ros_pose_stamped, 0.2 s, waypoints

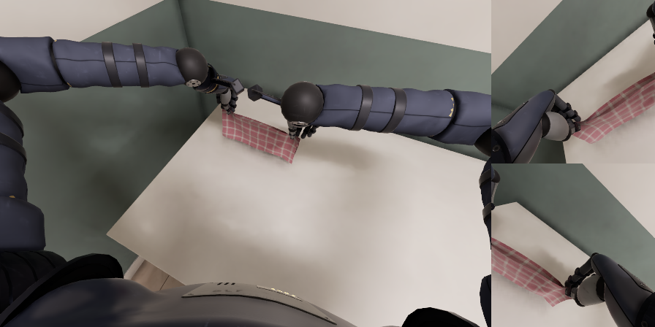R 525 -73 139, 5 -2 -100, 94 -34 6, 0, tips 15 37 125, 22 48 125, 6 48 125, -13 47 122, -27 49 109. L 599 128 139, 5 -1 -100, -94 34 -5, 0, tips 14 -39 125, 22 -52 126, 2 -51 125, -13 -47 122, -27 -49 110. Base. Head 8 56. Camera 120 10 555, 55 8 -83, 14 -99 0
right_pose: {position: {x: 0.5252, y: -0.0731, z: 0.1394}, orientation: {x: 0.819, y: 0.572, z: 0.017, w: 0.023}}
right_gripper: {position: 0.0000}
right_thumb: {thumb_x: 0.0146, thumb_y: 0.0368, thumb_z: 0.1248}
right_index: {index_x: 0.0223, index_y: 0.0480, index_z: 0.1250}
right_middle: {middle_x: 0.0057, middle_y: 0.0482, middle_z: 0.1254}
right_ring: {ring_x: -0.0127, ring_y: 0.0470, ring_z: 0.1220}
right_little: {little_x: -0.0275, little_y: 0.0486, little_z: 0.1094}
left_pose: {position: {x: 0.5986, y: 0.1275, z: 0.1390}, orientation: {x: -0.574, y: 0.819, z: -0.020, w: 0.017}}
left_gripper: {position: 0.0000}
left_thumb: {thumb_x: 0.0144, thumb_y: -0.0390, thumb_z: 0.1248}
left_index: {index_x: 0.0216, index_y: -0.0522, index_z: 0.1262}
left_middle: {middle_x: 0.0024, middle_y: -0.0506, middle_z: 0.1253}
left_ring: {ring_x: -0.0126, ring_y: -0.0470, ring_z: 0.1217}
left_little: {little_x: -0.0270, little_y: -0.0491, little_z: 0.1096}
base: {forward: 0.0000, left: 0.0000, turn_left: 0.000}
head: {pan: 0.141, tilt: 0.976}

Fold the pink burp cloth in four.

right_pose: {position: {x: 0.5341, y: -0.0761, z: 0.1489}, orientation: {x: 0.820, y: 0.572, z: 0.010, w: 0.013}}
right_thumb: {thumb_x: 0.0196, thumb_y: 0.0731, thumb_z: 0.1064}
right_index: {index_x: 0.0181, index_y: 0.0295, index_z: 0.1158}
right_middle: {middle_x: 0.0049, middle_y: 0.0382, middle_z: 0.1196}
right_ring: {ring_x: -0.0127, ring_y: 0.0470, ring_z: 0.1221}
left_pose: {position: {x: 0.6018, y: 0.1263, z: 0.1481}, orientation: {x: -0.583, y: 0.812, z: -0.026, w: 0.019}}
left_thumb: {thumb_x: 0.0196, thumb_y: -0.0740, thumb_z: 0.1072}
left_index: {index_x: 0.0182, index_y: -0.0300, index_z: 0.1158}
left_middle: {middle_x: 0.0049, middle_y: -0.0415, middle_z: 0.1203}
left_ring: {ring_x: -0.0126, ring_y: -0.0469, ring_z: 0.1217}
left_little: {little_x: -0.0271, little_y: -0.0490, little_z: 0.1096}
base: {forward: 0.0002, left: 0.0000, turn_left: 0.000}
head: {pan: 0.144, tilt: 0.978}
